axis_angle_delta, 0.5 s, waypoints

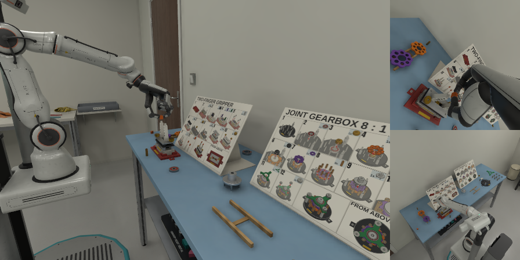R 533 -23 170, 1 -34 -94, 100 -6 3, 1, tips 24 51 154, 25 83 156, 9 64 89, -15 61 79, -31 59 72. Base. Camera 232 -1001 387, 43 86 -26, 89 -45 -1

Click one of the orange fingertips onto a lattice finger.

position: 0.0 0.1 -0.1; rotation: -0.98 0.10 -0.17 0.2; gripper: 0.1; thumb: 0.1 0.8 -0.4; index: 0.2 -0.9 -0.5; middle: 0.0 -0.1 0.0; ring: 0.0 0.0 0.0; little: 0.1 0.0 0.0
base: 0.0 0.0 0.0
